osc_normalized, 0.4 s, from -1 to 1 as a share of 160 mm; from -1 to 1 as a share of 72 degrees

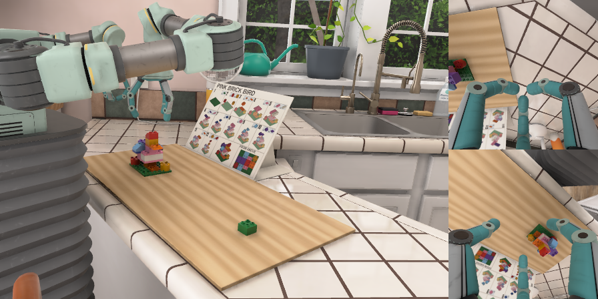R 409 -110 234, 0 0 -100, 8 100 0, 88, tips 0 -52 147, 45 26 146, -45 26 146. L 551 321 193, 1 0 -100, -20 98 0, 15, tips 0 15 132, 13 -8 133, -14 -8 133. Base. Camera -233 -931 442, 72 63 -28, 67 -74 5

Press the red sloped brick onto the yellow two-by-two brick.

done
